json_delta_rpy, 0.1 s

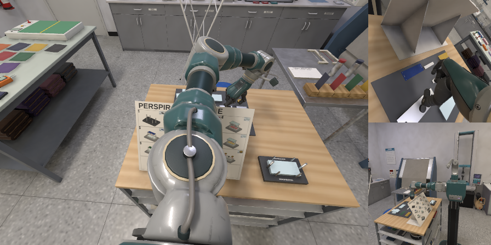R -150 -643 110, -9 -4 -100, 87 48 -9, 28, tips 16 17 107, 16 77 108, 7 43 75, -10 40 66, -22 39 60. Base. Head -86 50. Camera 54 -84 643, 5 -64 -77, -100 -7 0

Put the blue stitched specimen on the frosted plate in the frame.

{"arm": {"position": {"x": 1.5, "y": 3.9, "z": -2.9}, "rotation": {"roll": 0.2, "pitch": -0.3, "yaw": 3.8}}}
